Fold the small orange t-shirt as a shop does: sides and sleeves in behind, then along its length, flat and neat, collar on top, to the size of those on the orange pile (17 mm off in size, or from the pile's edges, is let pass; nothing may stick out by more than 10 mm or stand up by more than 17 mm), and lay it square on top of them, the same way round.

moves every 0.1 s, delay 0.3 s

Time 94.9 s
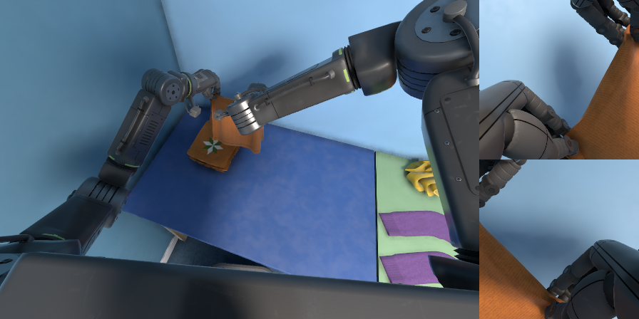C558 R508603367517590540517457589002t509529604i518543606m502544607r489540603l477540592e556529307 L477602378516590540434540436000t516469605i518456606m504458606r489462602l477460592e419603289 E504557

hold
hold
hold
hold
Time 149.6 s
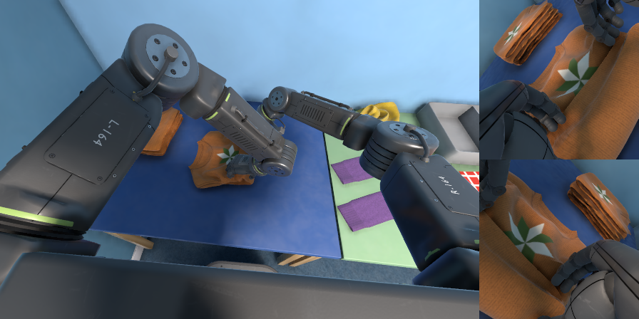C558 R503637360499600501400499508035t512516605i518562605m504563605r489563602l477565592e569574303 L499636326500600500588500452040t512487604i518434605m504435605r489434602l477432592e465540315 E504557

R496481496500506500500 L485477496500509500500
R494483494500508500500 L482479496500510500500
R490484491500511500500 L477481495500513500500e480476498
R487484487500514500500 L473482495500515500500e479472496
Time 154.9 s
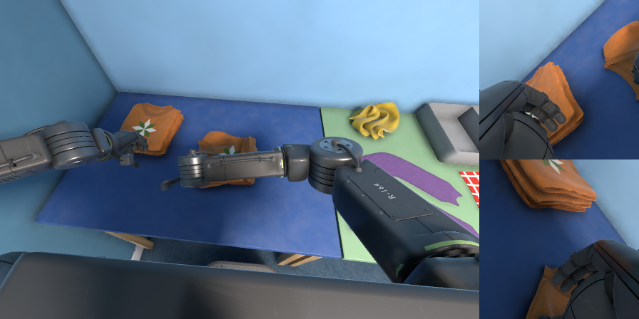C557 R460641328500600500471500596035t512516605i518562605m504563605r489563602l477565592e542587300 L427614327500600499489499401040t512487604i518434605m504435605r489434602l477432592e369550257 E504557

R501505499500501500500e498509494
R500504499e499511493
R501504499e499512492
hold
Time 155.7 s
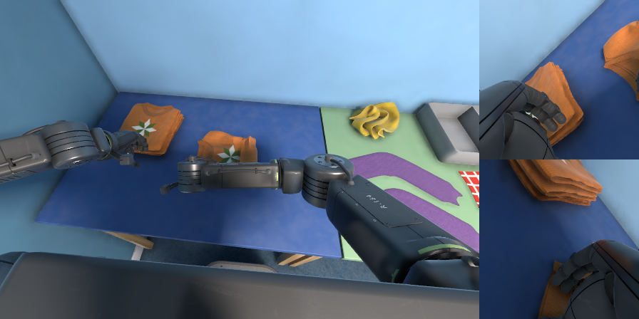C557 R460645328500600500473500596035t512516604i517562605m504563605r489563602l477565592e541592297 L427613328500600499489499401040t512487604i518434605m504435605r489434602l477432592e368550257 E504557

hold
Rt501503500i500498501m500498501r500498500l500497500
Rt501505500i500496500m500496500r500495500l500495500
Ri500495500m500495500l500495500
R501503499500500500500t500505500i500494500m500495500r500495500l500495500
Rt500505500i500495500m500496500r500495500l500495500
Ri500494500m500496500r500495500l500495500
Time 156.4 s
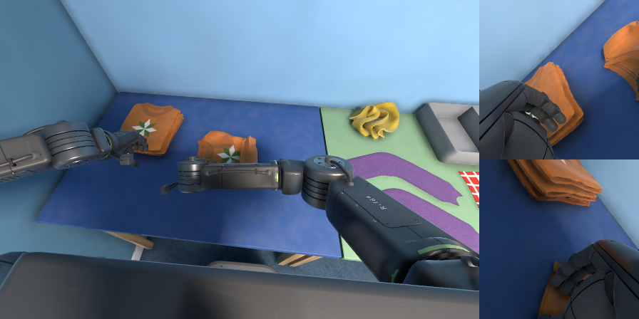C557 R460645328500600501473500596029t513518605i517560605m503560605r489559602l476561592e542592296 L427614328500600499489499401040t512487604i518434605m504435605r489434602l477432592e368550257 E504557

Rt500505500i500493500m500495500r500495500l500495500
Rt500505500r500495500l501495500
Rt500505500i500495499m500495500r500495500l501495500
Rt500505500i500498499m500495500r500495500l500495500
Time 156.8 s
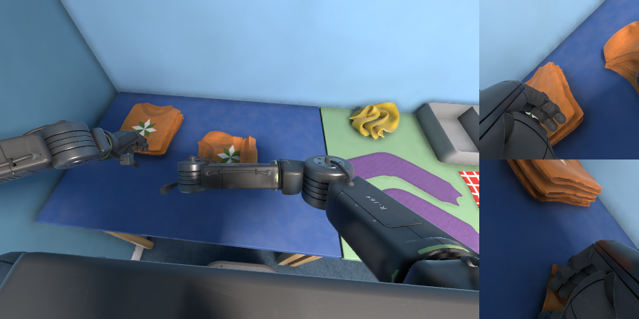C557 R460645328500600501473499596021t512522605i517555606m503555605r489553602l476555592e541592297 L427613328500600499489499401040t512487604i518434605m504435605r489434602l477432592e368550258 E504557

Rt500506500m500495500r500495500l500495500
Rt501506500m500495500r500495500l500495500
Rt501507499m500495500r500495500l500495500
Rt501502499m500495500r500495500l500495500
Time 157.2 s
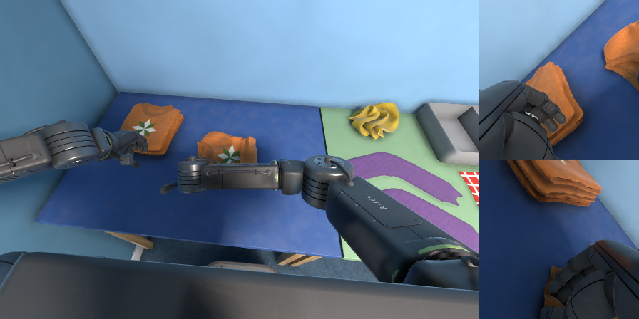C557 R459645328500600501473499596012t512527605i517552605m503550605r489547602l477548592e541592297 L427613328500600499489499401040t512487604i518434605m504435605r489434602l477432592e368550258 E504557

Rm500495500r500495500l500495500
Rt501503499m501500500r500499500l500498500
Rt502518494i500493498m501497498r500503500l500504500
Rt504531486i500486495m501494496
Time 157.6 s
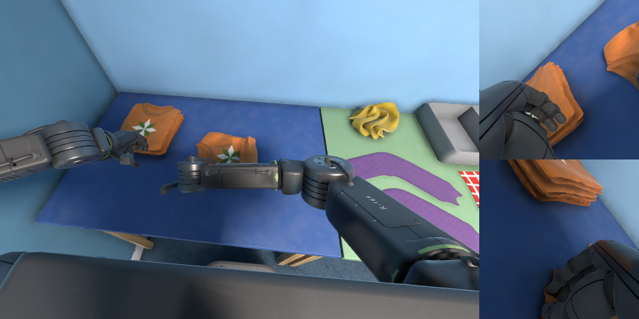C557 R459645328500600500473500596008t512528605i517552605m503545605r489541602l476542592e541592297 L427614328500600499489499401040t512487604i518434605m504435605r489434602l477432592e368549258 E504557

Rt505536478i499482492m500491495
Rt505533479
hold
Rl501499500
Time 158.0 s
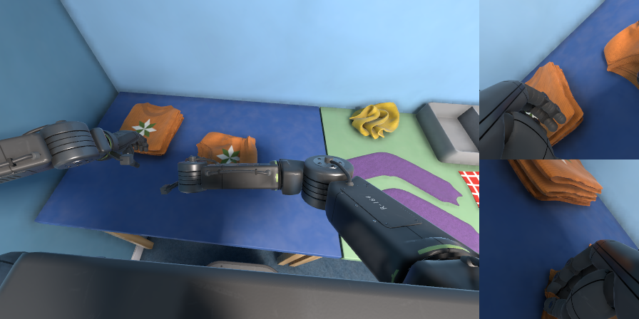C557 R460645328500600501473500596000t512535603i516549604m503546604r489544602l476546592e541592296 L427613328500600499489499401040t512487604i518434605m504435605r489434602l477432592e368550257 E504557

Rm502489495
Ri503482492r500499500
hold
Rt506533479
Rt504533479i495484493l500499500
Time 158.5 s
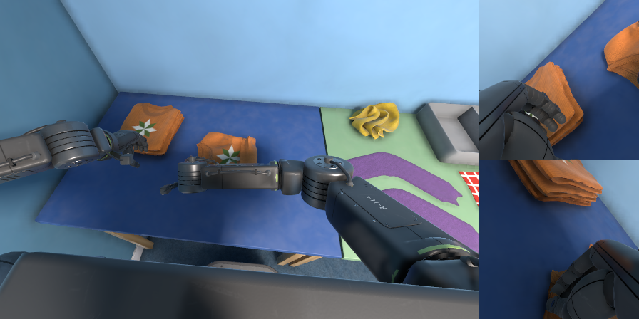C557 R459645328500600501473499596000t511536603i514550604m501545604r489544602l477545592e541592296 L427613328500600499489499401040t512487604i518434605m504435605r489434602l477432592e369550258 E504557

Rm503490496
hold
Ri497483492
Rr500499500
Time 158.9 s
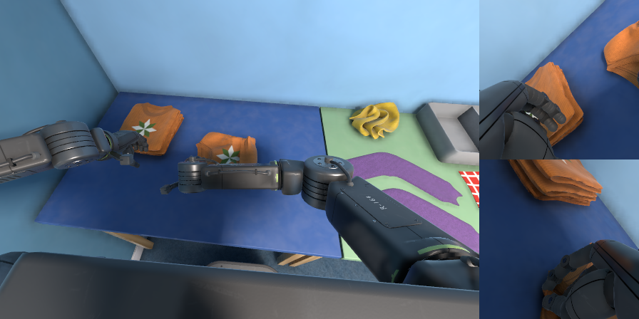C557 R460645328500600501473499596000t516537603i521548604m501543603r489543602l477545592e541592296 L427613328500600499489499401040t512487604i518434605m504435605r489434602l477432592e368550257 E504557

Ri499482492
hold
hold
Rm502492496
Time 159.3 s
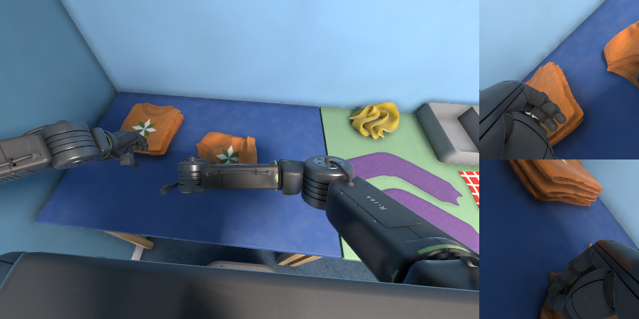C557 R460645328500600501473499596000t514538602i514550604m502542604r489542602l477544592e542592296 L427613328500600499489499401040t512487604i518434605m504435605r489434602l477432592e369550257 E504557

Rl500499500
hold
Rt502531480
hold
R501501498
R501497499i497480491
R501492499
R502486500i498479491m502492496
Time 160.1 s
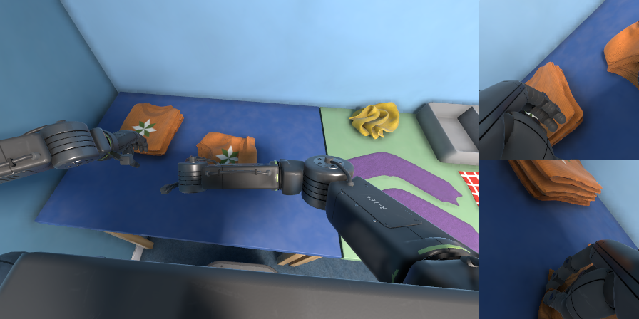C557 R460645328500600501473499596000t516539603i520550605m502541604r489542602l477543592e541592296 L427613328500600499489499401040t512487604i518434605m504435605r489434602l477432592e368550257 E504557

R503481500
R504478500r500499500
R505476500500501500500l500499500e504484510
R506475501500502500500e503472517
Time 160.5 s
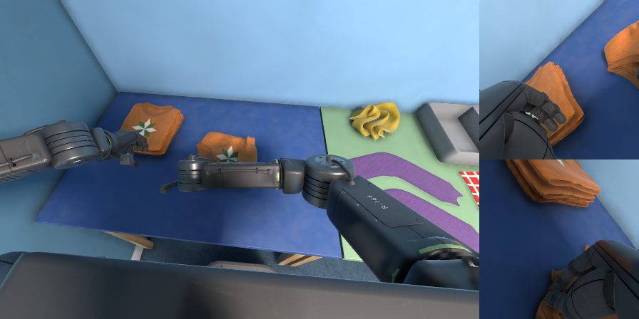C557 R460642328500600500473500596000t515540602i516552605m502541604r489542602l477543592e542591297 L427613327500600499489499401040t512487604i518434605m504435605r489434602l477432592e369550257 E504557

R507474503500503500500t503531479i501477490e503462521
R509475504500505500500e502456522
R511476504500506500500e502455520
R512477504500507500500e501457517
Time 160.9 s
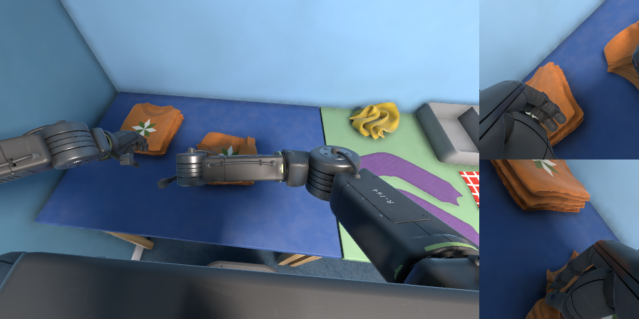C557 R461635328500600501475499597000t515540603i516552605m502540604r489541602l477542592e544585301 L427614327500600499489499401040t512487604i518434605m504435605r489434602l477432592e369550257 E504557

R512479504500507500500e501460514
R512481504500507500500e500464511
R510485504500506500500e500470508
R508489503500505499500
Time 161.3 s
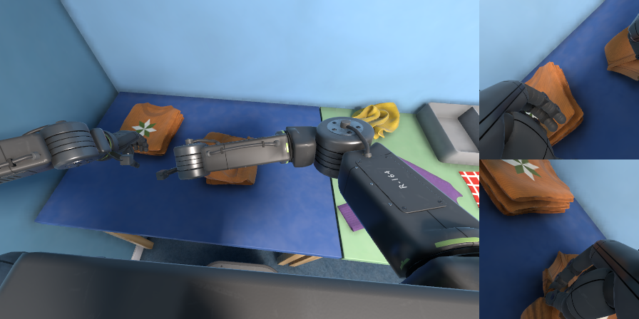C557 R464628330500600501481499598000t515540603i516552605m502541604r489541602l477542592e545572307 L427614327500600499489499401040t512487604i518434605m504435605r489434602l477432592e369550257 E504557

hold
hold
hold
hold
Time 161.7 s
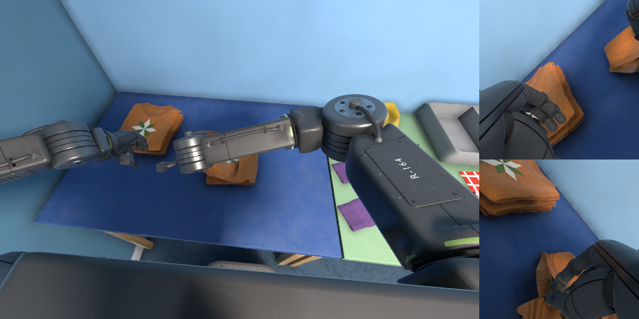C557 R467624331500600501487499599000t515540603i516552605m502541604r489541602l477542592e545564309 L427613327500600499489499401040t512487604i518434605m504435605r489434602l477432592e369550257 E504557

hold
R503494501500501500500e501494501
R506489503500503501500e502485503
R510483506500505501500e504478504
R513480508500506500500e505474504
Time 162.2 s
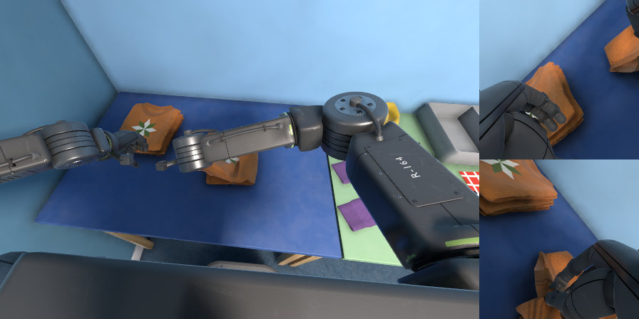C557 R467624331501600501487499599000t515540603i516552605m502541604r489541602l477542592e545563309 L427613327500600499489499401040t512487604i518434605m504435605r489434602l477432592e369550257 E504557

R515478509500507500500e506473503
R517477510500508500500e506471503 Le500500501
R519476511500509500500e507471502
R520476512500509500500e508470501 Le500501501
